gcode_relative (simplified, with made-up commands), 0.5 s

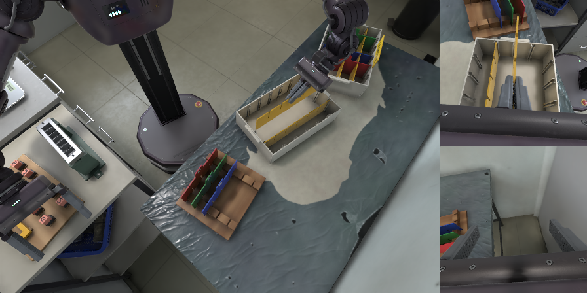R 599 -357 290, 75 23 -63, 28 -96 -1, 110. L 492 341 153, 8 -72 -69, -99 -10 0, 2. Base. Camera 816 -54 825, -39 15 -91, 47 88 -5

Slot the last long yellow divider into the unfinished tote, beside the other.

T1 G91 G1 X0.3 Y0.0 Z-0.2
T2 G91 G1 X0.8 Y-1.3 Z-11.4 A0.5 B0.0 C0.0 S0.5
